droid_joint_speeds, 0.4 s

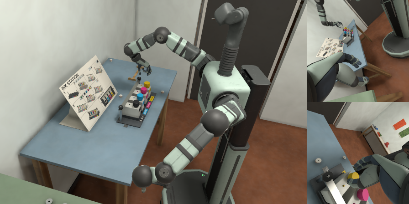R joints 123 18 -10 72 64 -79 104, 401 -442 995, 0 1 -100, -100 9 0, 37, tips 13 15 105, 20 64 105, 5 64 105, -8 34 56. L joints 137 44 -16 72 -35 -73 -98, 453 429 1011, 0 0 -100, 0 100 0, 39, tips 13 -14 105, 20 -65 105, 5 -65 105, -8 -34 56. Torso joints 759. Base. Camera 523 1042 1864, -11 -80 -59, -99 8 7

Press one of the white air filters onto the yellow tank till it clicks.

[-0.51, 0.37, -0.36, -0.68, -0.32, -0.29, -0.02, 0.55, 0.000, 0.000, 0.000, 0.000, 0.000, 0.000, 0.000, 0.000, 0.000, 0.000, 0.000, 0.000, 0.00, 0.00, 0.00, 0.00, 0.00, 0.00, 0.00, 0.53, 0.000, 0.000, 0.000, 0.000, 0.000, 0.000, 0.000, 0.000, 0.000, 0.000, 0.000, 0.000, 0.000, 0.000, 0.000, 0.000]
